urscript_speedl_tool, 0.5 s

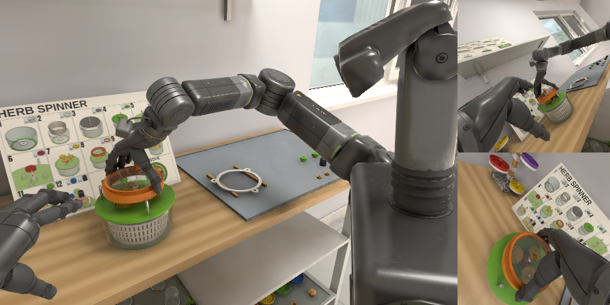R -206 335 583, 0 100 0, -88 0 48, 96, tips 17 -24 117, 22 118 117, 4 117 120, -12 113 118, -29 108 100. L -226 287 322, 12 64 76, -10 77 -63, 96, tips 15 12 123, 21 -106 124, 4 -106 125, -13 -107 122, -28 -104 102. Base. Camera 467, 1 40 92, 100 -2 0

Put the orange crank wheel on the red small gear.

speedl(in_tool([-0.001, -0.001, 0.024, 0.00, 0.00, 0.00]), a=5) # right
rq_move(0) # right
set_thumb([-0.002, 0.000, 0.002]) # right
set_index([0.000, -0.003, 0.002]) # right
set_middle([0.000, 0.000, 0.000]) # right
set_ring([0.000, 0.000, 0.000]) # right
set_little([0.000, 0.000, 0.000]) # right
speedl(in_tool([0.000, 0.000, 0.000, 0.00, 0.00, 0.00]), a=5) # left
rq_move(0) # left
set_thumb([0.000, 0.000, 0.000]) # left
set_index([0.000, 0.000, 0.000]) # left
set_middle([0.000, 0.000, 0.000]) # left
set_ring([0.000, 0.000, 0.000]) # left
set_little([0.000, 0.000, 0.000]) # left
set_base([0.000, 0.000, 0.000])
